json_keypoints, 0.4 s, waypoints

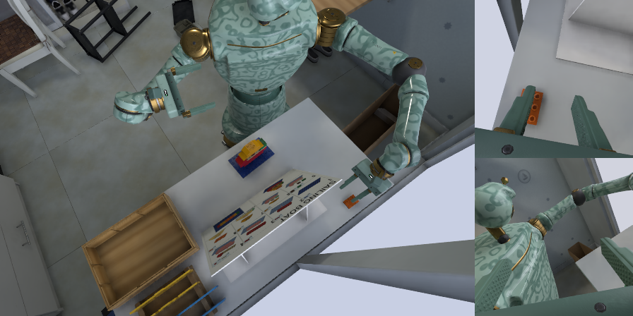R 428 -209 355, -26 96 -11, 94 22 -27, 110. L 720 221 57, 27 -54 -80, -89 -46 0, 46. Base. Camera 898 -127 942, -38 -2 -93, 11 99 -7
{"right": {"points": [459.2, -323.9, 368.0, 367.2, -223.2, 372.6, 488.8, -194.4, 336.9]}, "left": {"points": [686.9, 285.9, 152.9, 690.4, 206.4, 57.3, 748.8, 236.3, 57.0]}, "base": [0.0, 0.0, 0.000]}

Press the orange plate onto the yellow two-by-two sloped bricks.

{"right": {"points": [459.2, -324.3, 367.8, 367.2, -223.6, 372.5, 488.8, -194.7, 336.9]}, "left": {"points": [712.4, 297.0, 144.3, 716.4, 217.1, 49.0, 774.9, 246.7, 49.2]}}
